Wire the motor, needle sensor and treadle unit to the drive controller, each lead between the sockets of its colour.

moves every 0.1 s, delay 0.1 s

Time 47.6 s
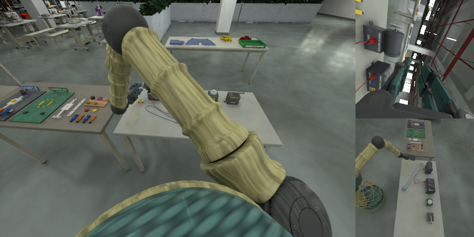C545 R422622438524503597500400503028e462522343 E470545

hold
hold
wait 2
R497501504500499506500
R495502508500499512503
R493505512499499516500
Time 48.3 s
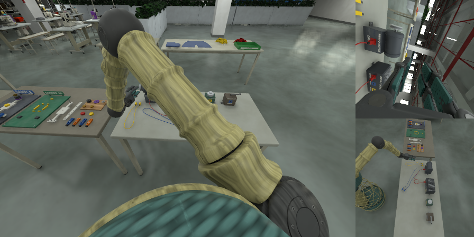C545 R420623438523503597504400503028e462522343 E470545

R491508515499499518500
R491511516499499519500
R489514516499499519500
R489516518499499519500
R489518519499499518503
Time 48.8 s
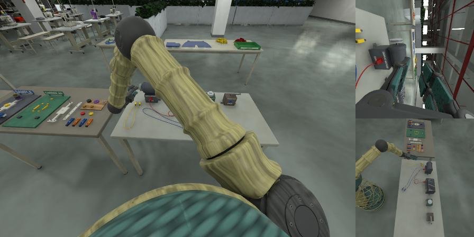C545 R415627446520512597536407504031e468527351 E470545

R489520519499500518500
R488522519498500519500
R487524519498500519500
R488525519498500518500
R488526519498501518500
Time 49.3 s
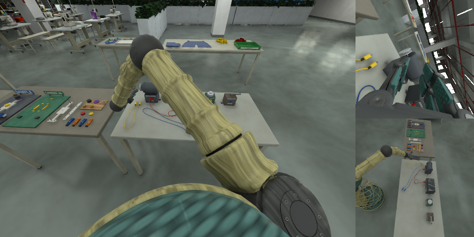C545 R408639457515521597566425506034e472540360 E470545

R488527519497501519503
R488528518497501519500e502530509
R489528518497502518500e501532508
R489528517497502518500
R489527516497503518500
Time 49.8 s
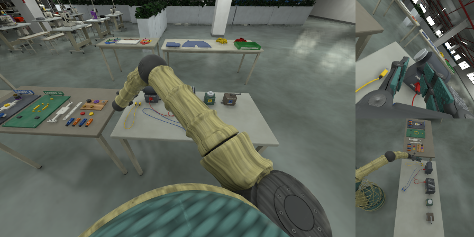C545 R402655469509531595589455506037e474561367 E470545

R490527515497503518500
R490527513497503518500
R492526511496504518500
R493524510496504518500
R494520508497503515500
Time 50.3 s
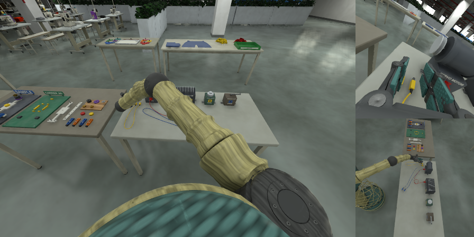C545 R397668476505538592599484501037e475576368 E470545

R496517505498502510500
R497509502499501505500
hold
hold
hold
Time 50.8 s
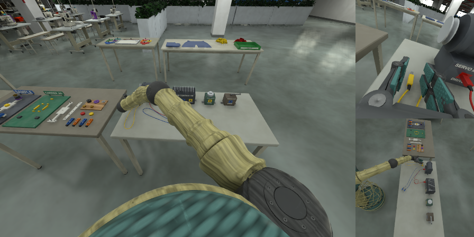C545 R395675478502542591600500497037e476584368 E470545

hold
hold
R499500500
R498500500
R498501500
hold
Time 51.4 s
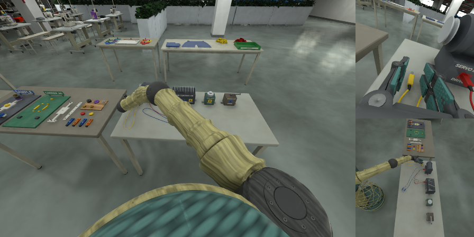C545 R395675479502542591600500498037e475585368 E470545

hold
hold
R502505501500500500491
R502511503
R502516502
R500515501
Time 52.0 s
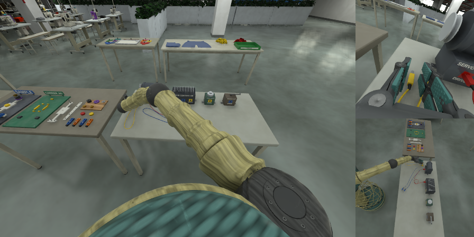C545 R395678479502542591600500497028e475587368 E470545

R500512499
R499507499
hold
hold
R500500499500500500472
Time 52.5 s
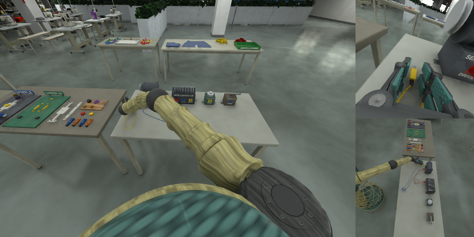C545 R395683480502542591600500497028e474593367 E470545

hold
hold
hold
hold
hold
R508489496498500496500
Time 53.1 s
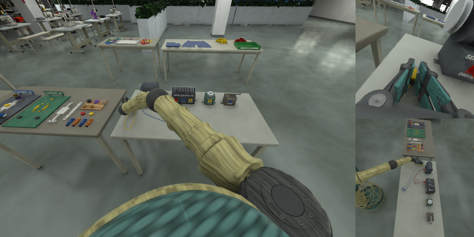C545 R395683479502542591600500497013e474593367 E470545

R517479492497499492500
R529473490495498488500
R539476488493497484500
R546480489493497483500e525449511
R551484488494497483500e527453509
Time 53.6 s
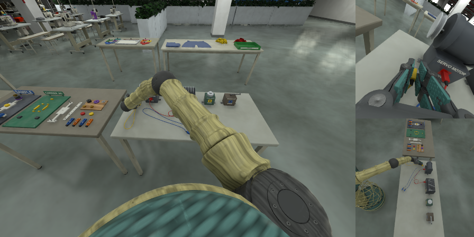C545 R411672474508548587597477504013e485568374 E470545

R553486488495498484500e528460508
R555488488495498486500e529463507
R556491489496498486500
R556492489497498486500
R556494490497498487500
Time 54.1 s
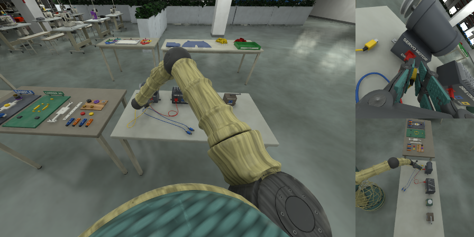C545 R437667468516551585589455511013e497552377 E470545

R556495490498498487500
R556497491499497487500
R556498491500498487500
R556498492501498486500e514485499
R556499493501498485500e510487498
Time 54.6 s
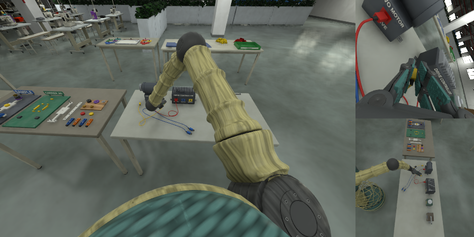C545 R467666463523548585575436516013e510540378 E470545

R556501493501499485500e508492499
R556502494502499484500
R556503495503499482500
R554505496504499482500
R549506497505500481500
